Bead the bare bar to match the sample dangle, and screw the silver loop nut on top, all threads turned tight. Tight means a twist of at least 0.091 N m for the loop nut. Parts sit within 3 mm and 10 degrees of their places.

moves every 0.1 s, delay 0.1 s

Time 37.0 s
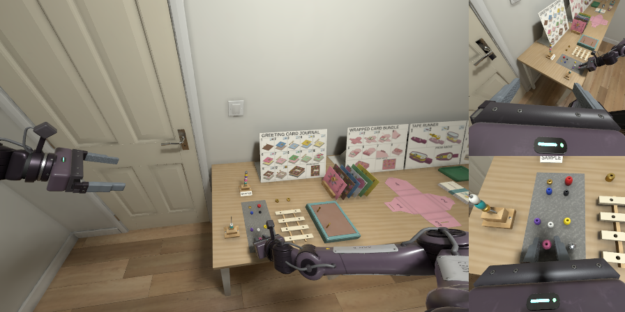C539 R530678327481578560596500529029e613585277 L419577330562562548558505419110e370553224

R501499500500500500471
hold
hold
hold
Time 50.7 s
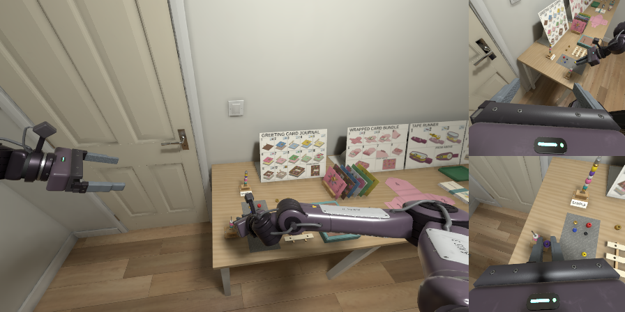C539 R506644334470577557588500548014e607577289 L419577330562562548558505419110e370553224

R479492507500496500500
R488497504500498500500
hold
R501499499
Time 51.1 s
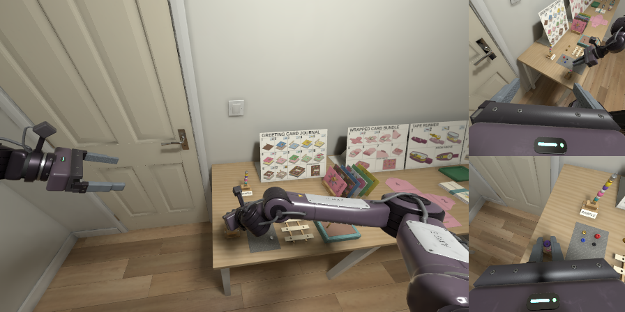C539 R498641336467577555585500552014e600579295 L420577330562562548558505419110e370553223

hold
hold
R501503499
R501507499
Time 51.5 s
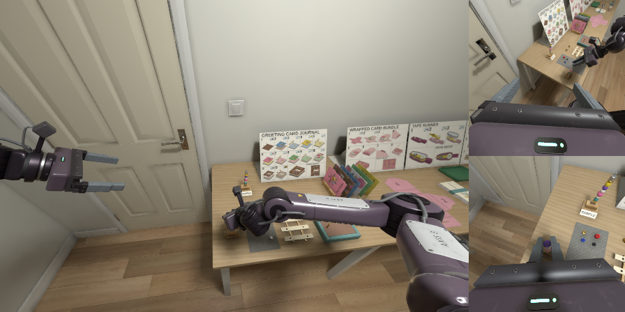C539 R498641336467577555585500552014e599579296 L420577330562562548558505419110e370553224

R501509499
R502511499
R502516499
R501519499
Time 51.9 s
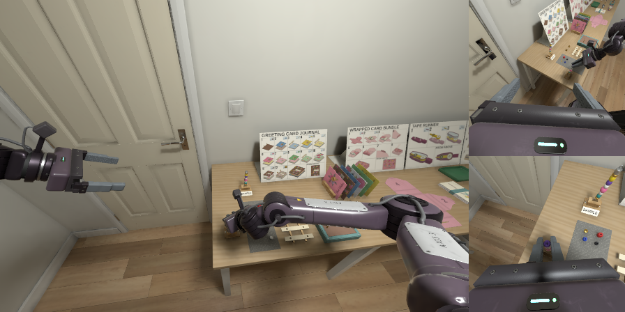C539 R498646336467577555586500552014e600580295 L420577330562562548558505419110e370553224

R501515499
R501509499500500501510
R501504499
hold
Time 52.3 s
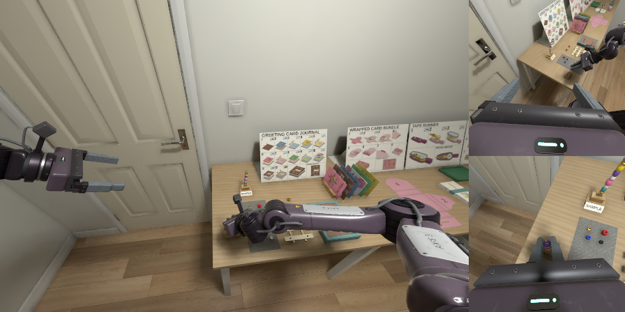C539 R498652336467577555586500552015e600582294 L420577330562562548558505419110e370553224

hold
hold
hold
R504497494
R510496489
